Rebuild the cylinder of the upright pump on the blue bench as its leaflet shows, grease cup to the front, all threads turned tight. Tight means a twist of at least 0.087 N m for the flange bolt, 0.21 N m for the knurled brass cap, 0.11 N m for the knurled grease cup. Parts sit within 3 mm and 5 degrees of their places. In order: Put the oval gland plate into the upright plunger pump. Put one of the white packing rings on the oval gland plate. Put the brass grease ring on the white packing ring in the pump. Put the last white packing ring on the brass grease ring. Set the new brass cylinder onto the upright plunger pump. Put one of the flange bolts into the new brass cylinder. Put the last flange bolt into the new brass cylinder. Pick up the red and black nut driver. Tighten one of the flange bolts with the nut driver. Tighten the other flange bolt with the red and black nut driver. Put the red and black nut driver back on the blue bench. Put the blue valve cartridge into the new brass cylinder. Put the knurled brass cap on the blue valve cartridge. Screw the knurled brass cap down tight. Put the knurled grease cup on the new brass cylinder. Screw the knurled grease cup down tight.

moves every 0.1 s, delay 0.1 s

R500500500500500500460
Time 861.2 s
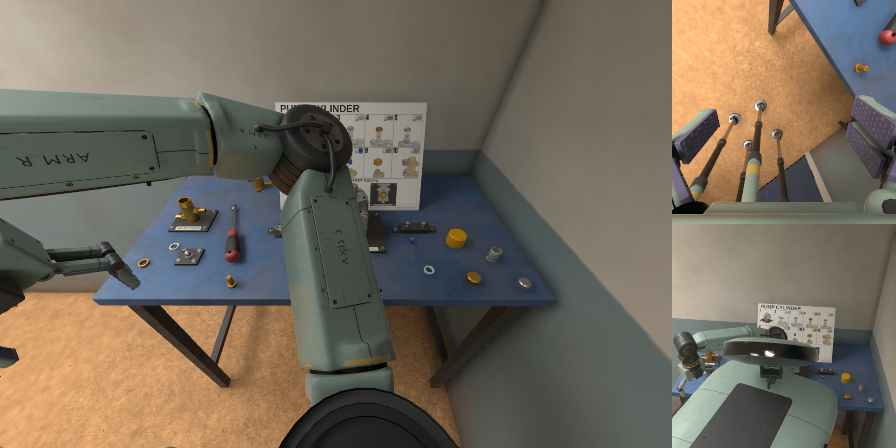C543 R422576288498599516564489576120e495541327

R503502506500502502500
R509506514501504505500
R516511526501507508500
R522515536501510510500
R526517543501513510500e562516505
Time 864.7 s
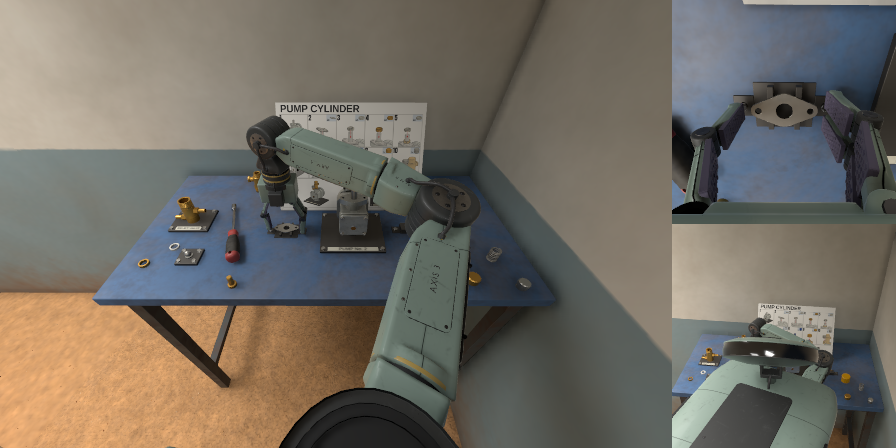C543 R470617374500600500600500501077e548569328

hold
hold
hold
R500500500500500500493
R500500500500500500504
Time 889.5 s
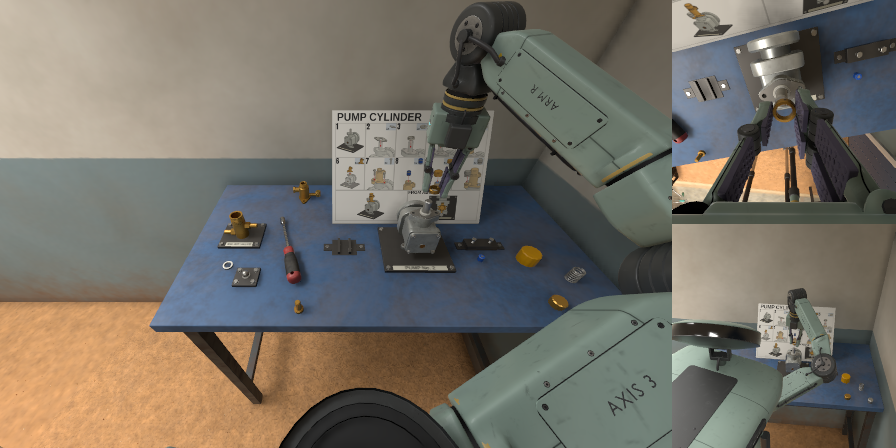C543 R556574358500600501598500478022e588547280

R499512500e500495494
R500509500e500495495
R500510500e501499497
R500513500
R500515500
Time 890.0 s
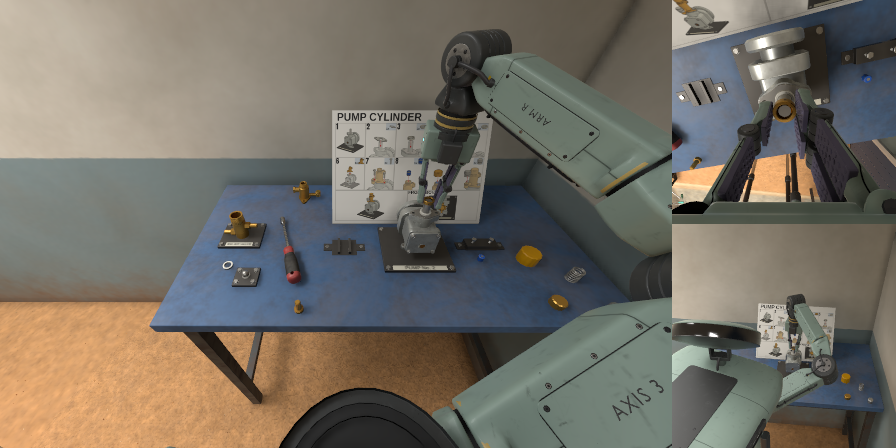C543 R555581358500600500598500478022e588546278

R500514500
R500508500
R500503500
hold
hold
R500501500500500500512
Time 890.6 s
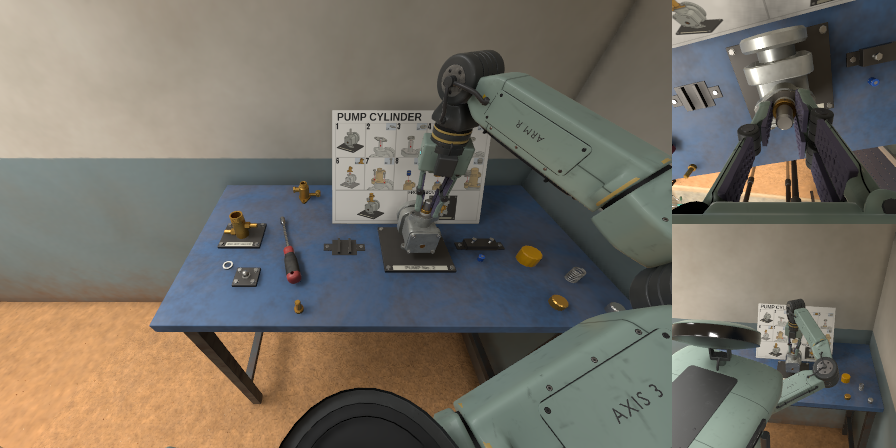C543 R555587358500600501598501478022e590549277

hold
hold
hold
hold
hold
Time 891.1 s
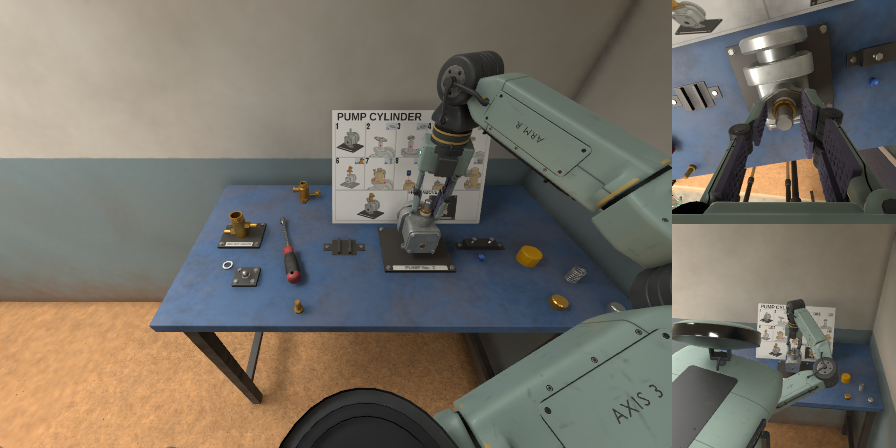C543 R555587358500600501598501478034e590549277

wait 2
R500488500
R498477500500499500500
R489474499503496499500
R478476498506492498500
R462485496511486497500
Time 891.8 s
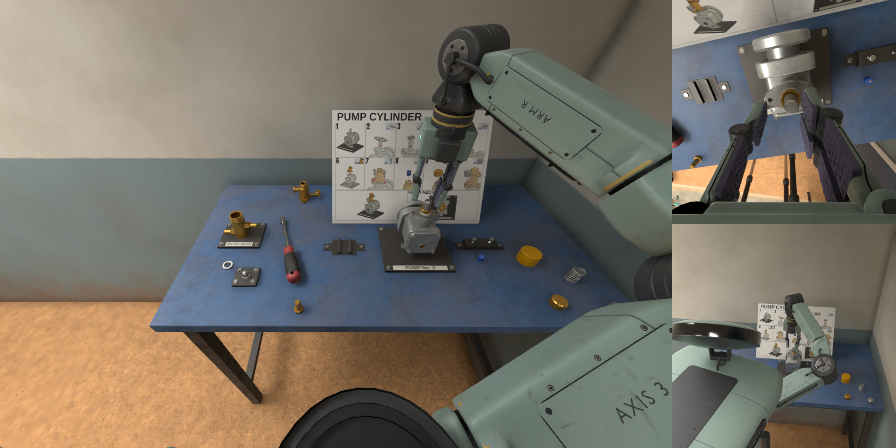C543 R552578358500600504598500483034e588545278

R448496494514481496506
R441504493513479495500
R438509492511478496500
R439514491508478497500e494505519
R440518490505479498500
